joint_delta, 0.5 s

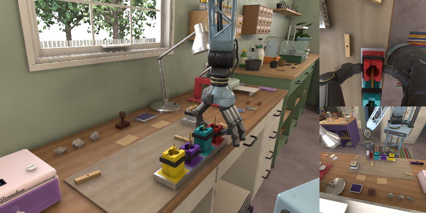R joints -29 42 -43 117 47 40 108, 644 -48 62, 0 1 -100, -90 -45 0, 48, tips 0 -37 159, 30 95 176, 0 35 161, -30 95 176. Torso joints 471. Camera 32 463 415, 86 -40 -32, -42 -91 1

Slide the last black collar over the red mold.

R500500500500500500500498t500500501i500500500m500500501r500500500
